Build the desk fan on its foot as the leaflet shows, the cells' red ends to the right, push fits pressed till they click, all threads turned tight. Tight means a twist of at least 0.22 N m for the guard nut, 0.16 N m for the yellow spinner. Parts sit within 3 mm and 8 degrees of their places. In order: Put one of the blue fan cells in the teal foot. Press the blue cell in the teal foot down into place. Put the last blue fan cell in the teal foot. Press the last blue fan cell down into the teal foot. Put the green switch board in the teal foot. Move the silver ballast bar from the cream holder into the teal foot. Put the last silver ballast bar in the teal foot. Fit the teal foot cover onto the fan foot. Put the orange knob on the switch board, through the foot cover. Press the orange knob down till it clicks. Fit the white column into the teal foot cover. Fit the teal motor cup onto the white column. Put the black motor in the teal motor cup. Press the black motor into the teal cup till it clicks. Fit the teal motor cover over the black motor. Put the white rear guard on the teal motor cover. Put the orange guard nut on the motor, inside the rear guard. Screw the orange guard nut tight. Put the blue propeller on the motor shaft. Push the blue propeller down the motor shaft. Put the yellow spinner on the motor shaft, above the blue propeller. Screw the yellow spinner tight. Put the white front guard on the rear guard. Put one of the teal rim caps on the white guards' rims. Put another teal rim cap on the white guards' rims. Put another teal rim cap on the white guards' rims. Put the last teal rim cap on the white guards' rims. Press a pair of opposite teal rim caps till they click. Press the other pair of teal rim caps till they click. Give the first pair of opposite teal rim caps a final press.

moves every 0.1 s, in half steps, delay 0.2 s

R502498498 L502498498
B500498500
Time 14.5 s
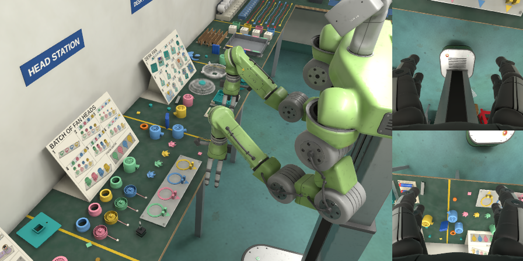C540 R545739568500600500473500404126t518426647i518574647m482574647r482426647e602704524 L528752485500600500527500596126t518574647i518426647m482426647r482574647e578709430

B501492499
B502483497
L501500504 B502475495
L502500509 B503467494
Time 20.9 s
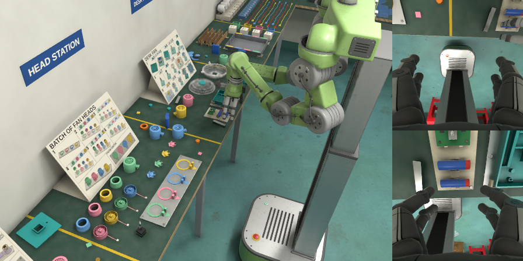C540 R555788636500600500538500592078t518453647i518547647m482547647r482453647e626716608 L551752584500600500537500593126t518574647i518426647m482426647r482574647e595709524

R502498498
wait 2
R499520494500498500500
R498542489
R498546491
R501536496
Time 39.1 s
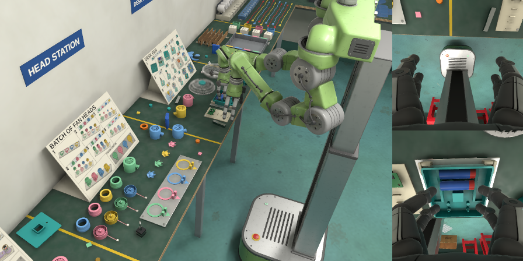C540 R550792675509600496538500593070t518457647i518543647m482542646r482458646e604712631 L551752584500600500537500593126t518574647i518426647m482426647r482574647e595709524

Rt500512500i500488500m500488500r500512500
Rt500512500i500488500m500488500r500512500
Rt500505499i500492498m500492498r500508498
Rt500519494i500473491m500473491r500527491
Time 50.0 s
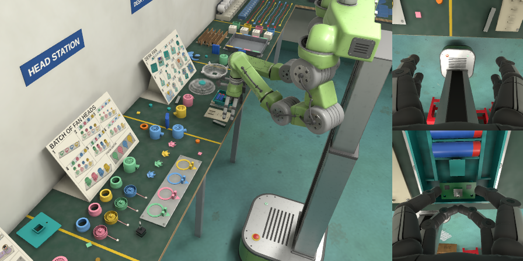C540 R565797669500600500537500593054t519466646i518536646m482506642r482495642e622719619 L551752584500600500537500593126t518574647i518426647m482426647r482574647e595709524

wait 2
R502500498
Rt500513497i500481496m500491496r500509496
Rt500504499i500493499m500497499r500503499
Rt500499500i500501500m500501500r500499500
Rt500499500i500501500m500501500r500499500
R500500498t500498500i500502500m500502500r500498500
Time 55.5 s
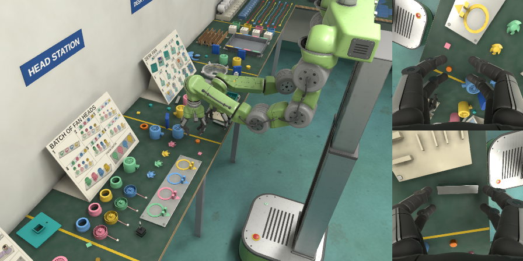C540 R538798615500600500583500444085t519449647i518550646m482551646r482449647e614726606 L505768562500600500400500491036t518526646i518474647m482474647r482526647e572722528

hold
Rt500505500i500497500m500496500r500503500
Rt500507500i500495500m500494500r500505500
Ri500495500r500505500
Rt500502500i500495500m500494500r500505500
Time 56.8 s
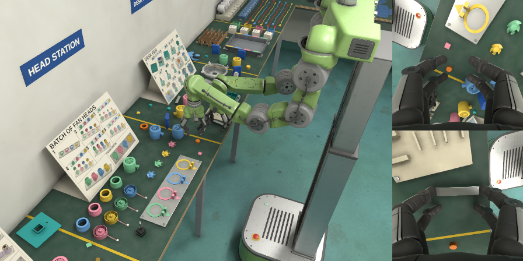C540 R538799615500600500583500444072t519456647i518544647m482537646r482462646e614726606 L505768562500600500400500491036t518526646i518474647m482474647r482526647e572722528

Rm500495500r500505500
Rm500495500r500505500
Rm500495500r500505500
Rm500495500r500505500
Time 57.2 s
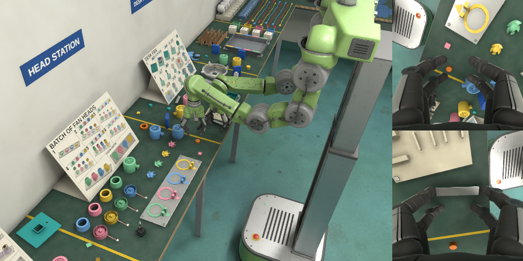C540 R538799615500600500583500444074t519455647i518545646m482531646r482468647e614726606 L505768562500600500400500491036t518526646i518474647m482474647r482526647e572722528

Rm500496500r500505500
Rm500496500r500505500
Rm500496500r500505500
Rm500496500r500505500
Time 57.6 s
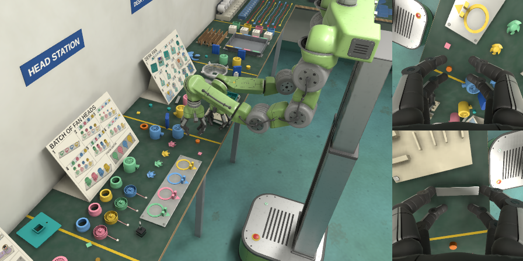C540 R538799615500600500583500444074t519455647i518545646m482526646r482473647e614726606 L505768562500600500400500491036t518526646i518474647m482474647r482526647e572722528

Rm500496500r500505500
Rm500496500r500505500
Rm500496500r500505500
Rm500496500r500505500
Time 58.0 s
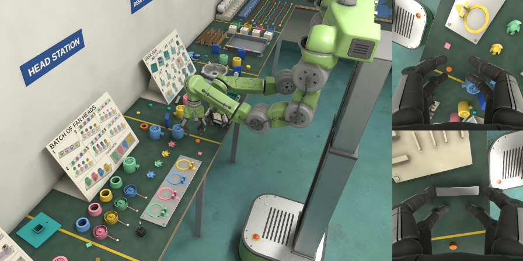C540 R538799615500600500583500444074t519455647i518545646m482521646r482479647e614726606 L505768562500600500400500491036t518526646i518474647m482474647r482526647e572722528

Rm500496500r500505500
Rm500496500r500505500
Rm500496500r500505500
Rm500496500r500505500
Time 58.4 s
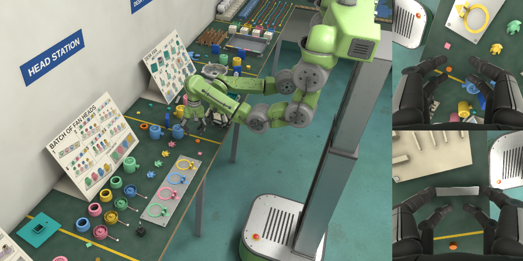C540 R538799615500600500583500444074t519455647i518545646m482517646r482485647e614726606 L505768562500600500400500491036t518526646i518474647m482474647r482526647e572722528

Rm500496500r500505500
Rm500496500r500505500
Rm500496500r500505500
Rm500496500r500505500
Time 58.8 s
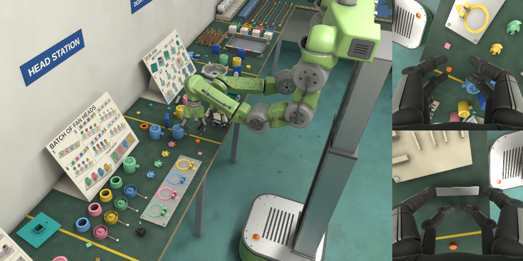C540 R538799615500600500583500444074t519455647i518545646m482512646r482490647e614726606 L505768562500600500400500491036t518526646i518474647m482474647r482526647e572722528

Rm500496500
Rm500495500
Rt500501500i500498500m500499499r500502499
Rt500511499i500484499m500487494r500515493
Rt500502500i500498500m500497500r500502499
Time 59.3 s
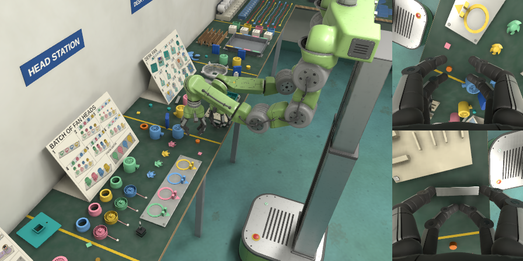C540 R538799615500600500583500444074t519455647i518545646m482508647r482494647e614726606 L505768562500600500400500491036t518526646i518474647m482474647r482526647e572722528

Rt500503500i500495500m500495498r500506498
Rt500513499i500482498m500483492r500517491
Rt500523496i500468494m500472483r500529482
Rt500525495i500464491m500469480r500532478
Rt500526495i500463491m500468480r500532479
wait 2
R502478502500498500500
R504460513
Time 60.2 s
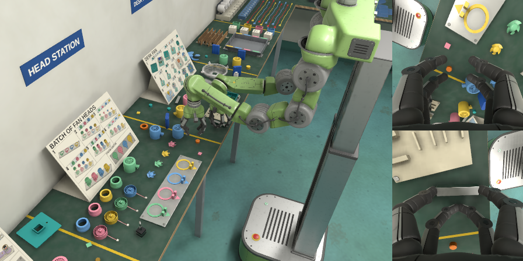C540 R538799615500600500583500444067t519459647i518542646m482506646r482497646e614726606 L505768562500600500400500491036t518526646i518474647m482474647r482526647e572722528

R505462546500494500500
R509474579500490500500
R508482602500488500500
R509486608500486500500
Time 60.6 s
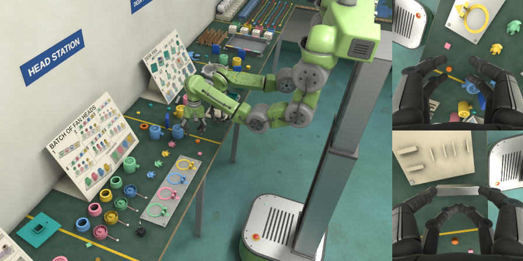C540 R538794619500600500585500447067t519459647i518542646m482506646r482497646e614725607 L505768562500600500400500491036t518526646i518474647m482474647r482526647e572722528

R509478608502486500500
R508470604502488498500
R508468593502490498500
R507474579502490500500
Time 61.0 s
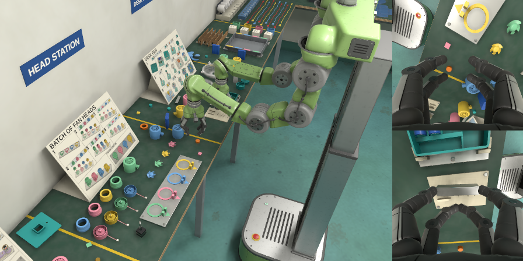C540 R540789646500600499590500456067t519459647i518542646m482506646r482497646e612722614 L505768563500600500400500491036t518526646i518474647m482474647r482526647e572722528

R506494552e487486526
R505514527502498500500e491494515
R502514509e494498507
hold
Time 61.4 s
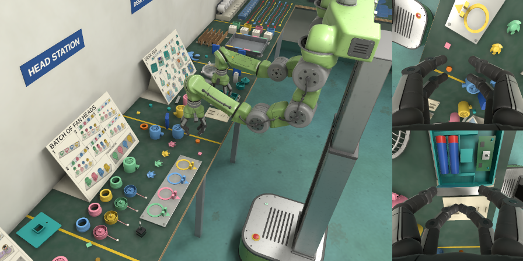C540 R541786660500600499592500461067t519459647i518542646m482506646r482497646e608719622 L505768563500600500400500491036t518526646i518474647m482474647r482526647e572722528

hold
hold
R505510497502498502500
R509520498503498505500
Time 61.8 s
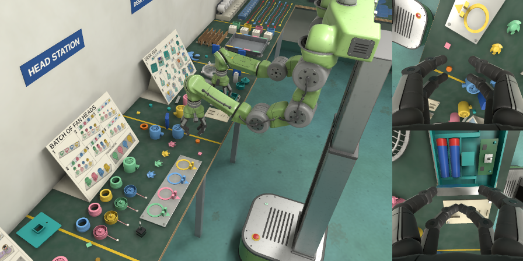C540 R541788661500600500592500462067t519459647i518542646m482506646r482497646e608718622 L505768563500600500400500491036t518526646i518474647m482474647r482526647e572721528

R507518497
R502510500502500502500
R502508498
R502508498
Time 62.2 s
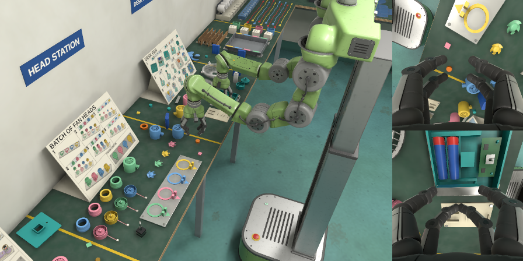C540 R542792661498600501593503462067t519459647i518542646m482506646r482497646e610720621 L505768563500600500400500491036t518526646i518474647m482474647r482526647e572721528

R498504498502500502500
R497500495501500506500
R501500496502500509500
R505502497504500511500
